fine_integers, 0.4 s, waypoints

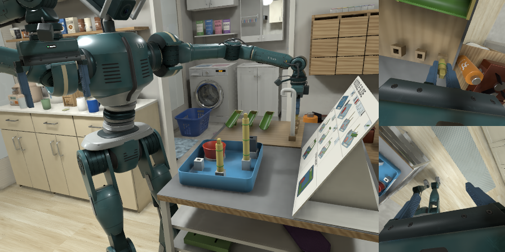R 369 -299 319, 0 0 -100, 0 -100 0, 110. L 390 660 69, 0 1 -100, -44 90 1, 19. Base. Camera 1027 -459 423, -75 59 -31, 64 77 -8
36851,-29915,31851,-31414,25,-10,11000,38960,66045,6908,7126,-30567,-109,1881,0,0,0

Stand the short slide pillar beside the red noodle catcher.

36825,-29914,31865,-31412,24,-11,11000,38664,62225,12027,7249,-30553,-97,0,-5,3,0
